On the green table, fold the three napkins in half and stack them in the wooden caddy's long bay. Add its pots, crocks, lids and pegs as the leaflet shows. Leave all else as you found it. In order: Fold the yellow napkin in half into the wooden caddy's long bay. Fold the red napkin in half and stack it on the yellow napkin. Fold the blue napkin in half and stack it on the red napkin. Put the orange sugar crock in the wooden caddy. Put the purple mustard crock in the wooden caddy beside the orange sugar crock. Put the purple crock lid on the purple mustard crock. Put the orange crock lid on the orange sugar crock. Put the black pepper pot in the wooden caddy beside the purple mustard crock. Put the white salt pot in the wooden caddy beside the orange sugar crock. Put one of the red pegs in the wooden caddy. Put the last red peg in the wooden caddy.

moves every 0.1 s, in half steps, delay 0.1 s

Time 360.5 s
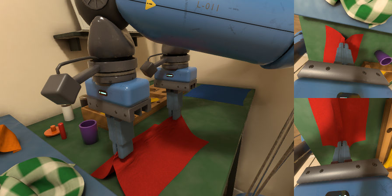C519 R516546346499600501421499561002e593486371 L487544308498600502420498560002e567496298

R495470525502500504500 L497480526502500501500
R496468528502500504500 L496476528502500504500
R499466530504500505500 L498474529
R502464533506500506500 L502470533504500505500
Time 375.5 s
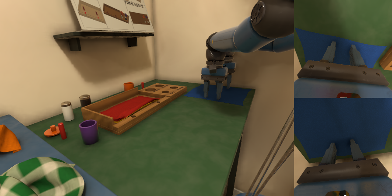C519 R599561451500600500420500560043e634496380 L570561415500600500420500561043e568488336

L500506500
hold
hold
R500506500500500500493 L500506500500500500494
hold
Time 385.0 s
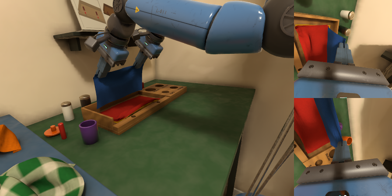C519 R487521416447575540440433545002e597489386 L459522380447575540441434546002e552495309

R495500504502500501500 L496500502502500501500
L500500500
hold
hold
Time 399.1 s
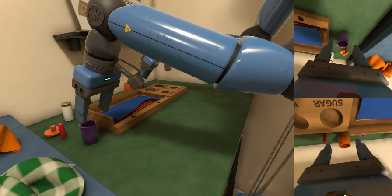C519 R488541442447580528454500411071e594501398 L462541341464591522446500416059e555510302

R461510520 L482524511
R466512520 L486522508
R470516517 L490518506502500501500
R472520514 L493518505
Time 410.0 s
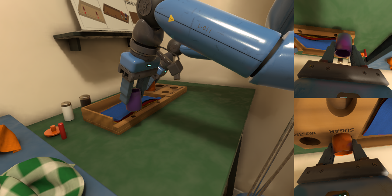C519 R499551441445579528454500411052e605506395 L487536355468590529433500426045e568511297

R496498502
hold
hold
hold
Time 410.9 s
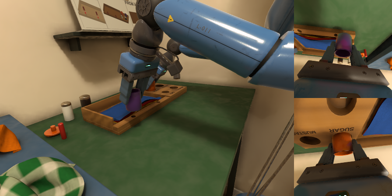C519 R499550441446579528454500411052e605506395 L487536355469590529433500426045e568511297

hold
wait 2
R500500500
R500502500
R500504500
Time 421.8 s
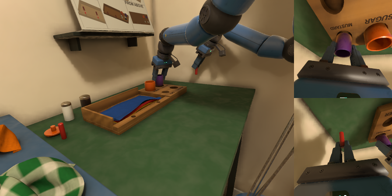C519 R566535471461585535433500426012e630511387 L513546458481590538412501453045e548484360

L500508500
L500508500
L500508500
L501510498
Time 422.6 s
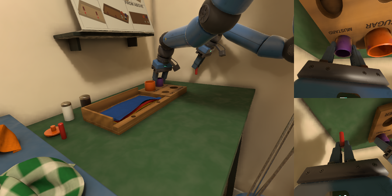C519 R566535471461585535433500426012e630511387 L513551458481590538412501453045e548484360

L500508500
L500508500
hold
hold
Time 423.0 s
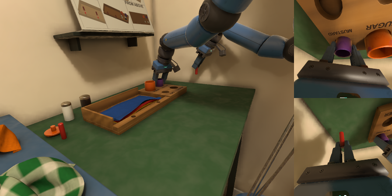C519 R566535471461585535433500426012e630511387 L513551458480590538412500453045e547483361

L500510500500500500500
hold
hold
L500504500
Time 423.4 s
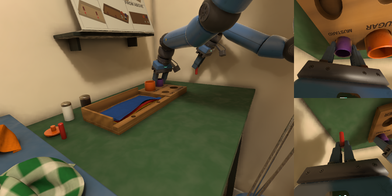C519 R566535471461585535433500426012e630511387 L513551458480590538412500453045e548483361

L500502500500500500513
hold
L500500500
hold
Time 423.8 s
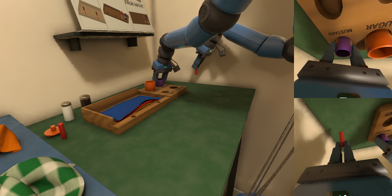C519 R566535471461585535433500426012e630511387 L513551458480590538412500453045e548483361

hold
hold
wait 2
L503498499
L503494499
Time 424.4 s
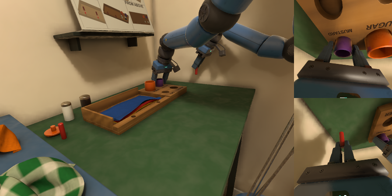C519 R566535471461585535433500426012e630511387 L513551458480590538412500453058e548483361

L502486497
L502480497
L501470494
L501462494500500500497
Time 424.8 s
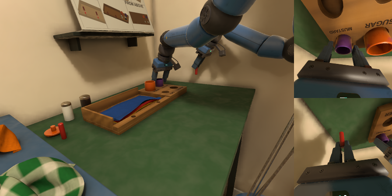C519 R566535471461585535433500426012e630511387 L514548457480590538412500453058e548485359

L498458492
L493456487500500500492
L484470479502498501500
L472486473505496503495
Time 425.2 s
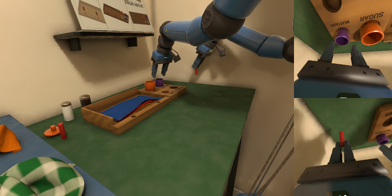C519 R566535471461585535433500426012e630511387 L512538454480590538412500453050e548488355

L454496463509492505500
L442496453510488506494
L431498447509488508500
L429498446509488508496
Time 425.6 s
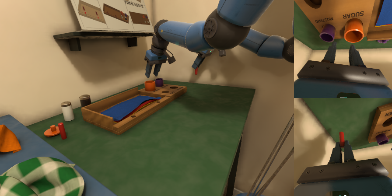C519 R566535471461585535433500426012e630511387 L502538446474587542415500447039e547493349

L432498450509488505500
L433500453503488502500
L430504453502490501500
L426510456500490500496
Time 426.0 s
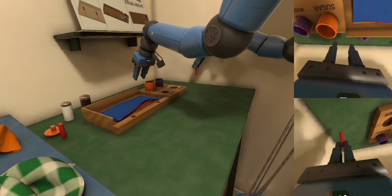C519 R566535471461585535433500426012e630511387 L486538435468584544420500440035e544497340

L426514460500492500500
L433516469500492500500
L448518482
L461522496499498502500
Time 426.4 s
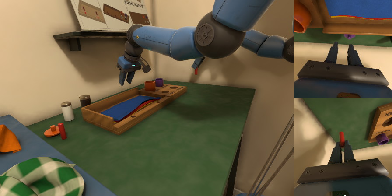C519 R566535471461585535433500426012e630511387 L470542427465584542424501435031e537496338

L472532505
L479542509
L482542511
L485536510
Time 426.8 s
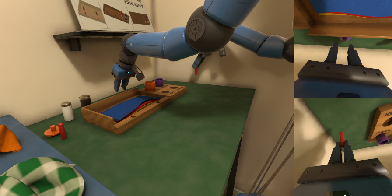C519 R566535471461585535433500426012e630511387 L465549428465584541424500435031e534494340

L486528508
L489520507
L493514508
L496510507
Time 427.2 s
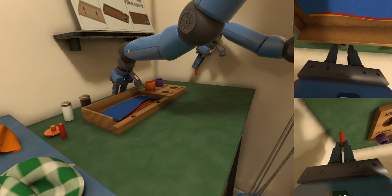C519 R566535471461585535433500426012e630511387 L462555431464584541424500435031e530489345

L500506504
L501502503
hold
L500500500
hold
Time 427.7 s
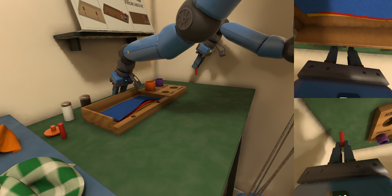C519 R566535471461585535433500426012e630511387 L461556431464584541424500435031e530488346

hold
hold
hold
hold
L500498500
hold
hold
hold
L500500500500500500485
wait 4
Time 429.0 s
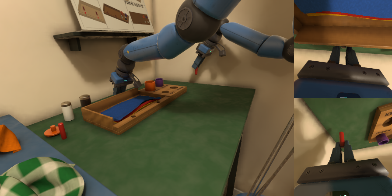C519 R566535471461585535433500426012e630511387 L461556432464584541424500435016e530488346

hold
L500498500500500500492
hold
hold
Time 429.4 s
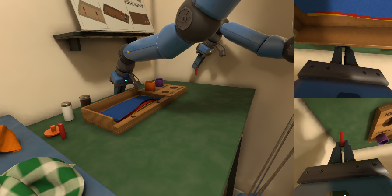C519 R566535471461585535433500426012e630511387 L461556432464584541424500435012e530488346

L500500500
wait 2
L500496500
L500494500
L503488499
L503482499
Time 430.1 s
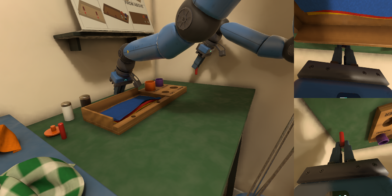C519 R566535471461585535433500426012e630511387 L461556432464584541424500435012e530489345

L504474500
L508466498
L513460493
L517456494500502500500
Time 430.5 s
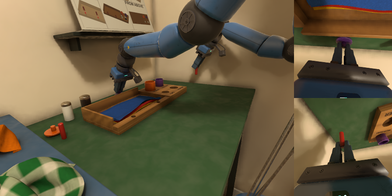C519 R566535471461585535433500426012e630511387 L462550432464584541424500435012e531490344

L522458494
L529462493500504500500
L542468499500504500500
L554472505500504500500
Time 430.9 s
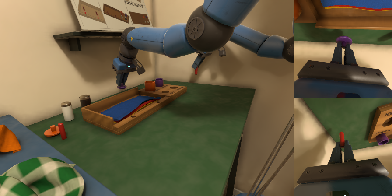C519 R566535471461585535433500426012e630511387 L467541430465584542423500436012e535494341

L560476511500506500500
L564480518500506500500
L561488526500506500500
L557494533500508500500
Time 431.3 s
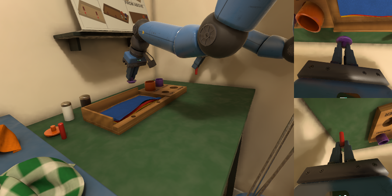C519 R566535471461585535433500426012e630511387 L480536432467584543421500439012e541497339

L558496540500508500500
L561496546500508500500
L560496548500510500500
L558496549501510498500
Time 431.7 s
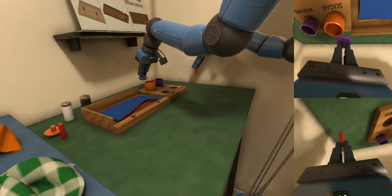C519 R566535471462585535433500426012e630511387 L494535441469584545417499444012e546497343

L552498546501508498500
L547500543500506500500
L544504541500506500500
L539504541500508500500
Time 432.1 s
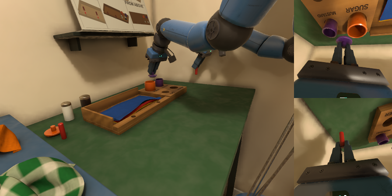C519 R566535471461585535433500426012e630511387 L505535451472584547414500449012e549494348

L531508534500506500500
L523508524500504500500
L512510511
L504510505
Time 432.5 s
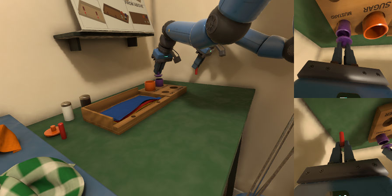C519 R566535471461585535433500426012e630511387 L513537459474584548412499453012e550490354

L500508500
L499504497
hold
L500500500
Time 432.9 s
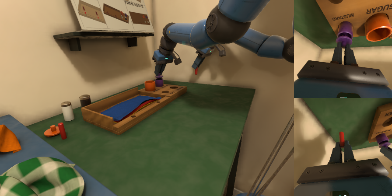C519 R566535471461585535433500426012e630511387 L513538459474584548412500453012e550490354

hold
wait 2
L501500498
L501502498
L499504497
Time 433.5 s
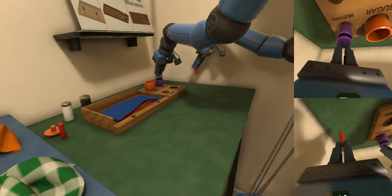C519 R566535471461585535433500426012e630511387 L513539459474584548412500453012e550490354

L498506499
L500508500
L500506500
L501508498
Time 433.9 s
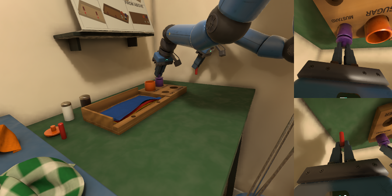C519 R566535471461585535433500426012e630511387 L513540459474584548412500453012e550490354

L501508498
L500506500
L500504500
L500502500
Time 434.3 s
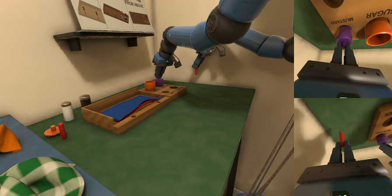C519 R566535471461585535433500426012e630511387 L513542459474584548412500453012e550490354

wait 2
L500504500
L500508500
L500510500
L500514500
L500520500
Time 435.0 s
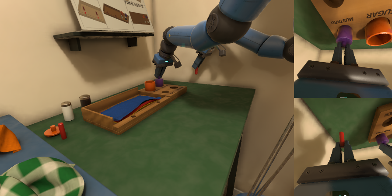C519 R566535471461585535433500426012e630511387 L513542459474584548412500453012e550490354

L500524500
L500528500
L497532501
L498534499
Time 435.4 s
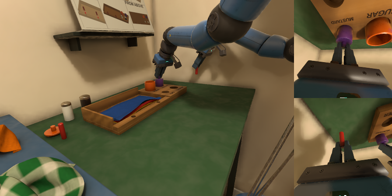C519 R566534470461585535433500426012e630511387 L513542459474583549412500453012e550490354

L498536499
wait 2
L500530500
L500528500
L500522500
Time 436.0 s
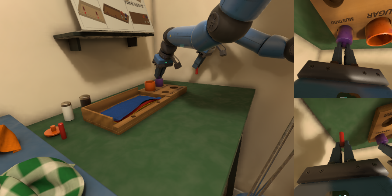C519 R566534470461585535433500426012e630511387 L513542459474583549412500453013e550490354

L501516498
L501510498
L501506498
L501500498
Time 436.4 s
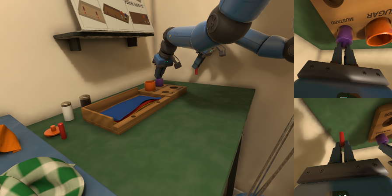C519 R566535471461585535433500426012e630511387 L513542459474583549412500453013e550490354

L501494498
L501492498
L500490500
hold
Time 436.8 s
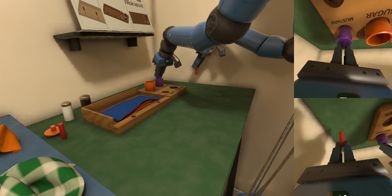C519 R566535471461585535433500426012e630511387 L513541459474584548412500453013e550490354

hold
hold
L500502500
hold
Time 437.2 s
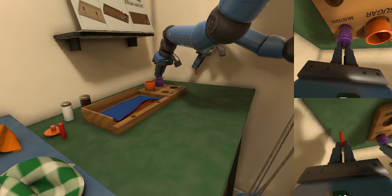C519 R566535471461585535433500426012e630511387 L513541459474584548412500453013e550490354

L500504500
L500506500
L500506500
L500504500
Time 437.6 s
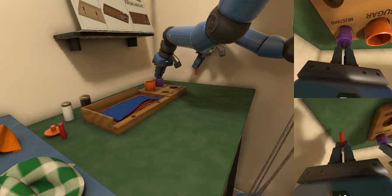C519 R566535471461585535433500426012e630511387 L513542459474584548412500453013e550490354

hold
hold
L501502498500500500518
hold
hold
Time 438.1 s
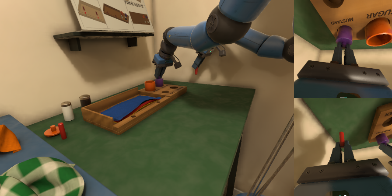C519 R566535471461585535433500426012e630511387 L513542459474584548412500453013e550490354

hold
hold
hold
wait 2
L501498498
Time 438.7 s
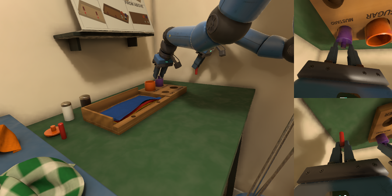C519 R566535471461585535433500426012e630511387 L513542459474584548412500453030e550490353

L501494498
L502488497
L505480491
L505474482
